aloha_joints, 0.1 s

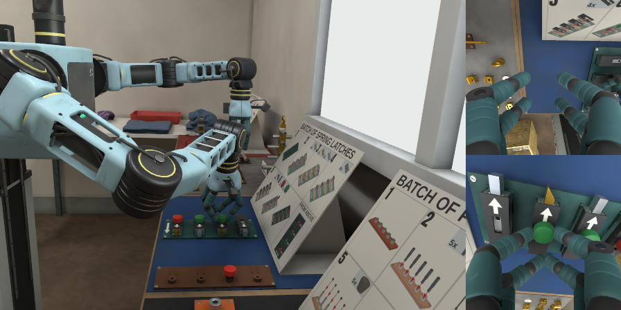R joints 56 21 -68 93 -114 88 52, 444 4 46, -5 23 -97, -98 -20 0, 17, tips 18 -16 130, 19 17 131, -19 6 127, -19 -3 127. L joints 93 45 -87 94 -88 95 -40, 506 197 189, 0 -1 -100, 0 -100 1, 30, tips 19 23 131, 19 -23 131, -19 -23 131, -19 23 131. Torso joints 664. Base. Camera 371 -888 419, 11 97 -24, 99 -10 4
[1.619, 0.781, -1.512, 1.640, -1.530, 1.653, -0.706, 0.27, 0.019, 0.023, 0.131, 0.019, -0.023, 0.131, -0.019, -0.023, 0.131, -0.019, 0.023, 0.131, 0.969, 0.360, -1.185, 1.628, -1.986, 1.536, 0.916, 0.15, 0.018, -0.016, 0.130, 0.019, 0.017, 0.131, -0.019, 0.006, 0.127, -0.019, -0.003, 0.127, 0.664, 0.000, 0.000, 0.000]

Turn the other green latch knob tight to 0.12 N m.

[1.620, 0.781, -1.512, 1.640, -1.530, 1.654, -0.705, 0.27, 0.019, 0.024, 0.131, 0.019, -0.023, 0.131, -0.019, -0.024, 0.131, -0.019, 0.023, 0.131, 0.906, 0.375, -1.149, 1.719, -2.160, 1.525, 1.525, 0.02, 0.019, 0.012, 0.115, 0.019, -0.025, 0.103, -0.019, -0.023, 0.105, -0.019, 0.025, 0.104, 0.664, 0.000, 0.000, 0.000]
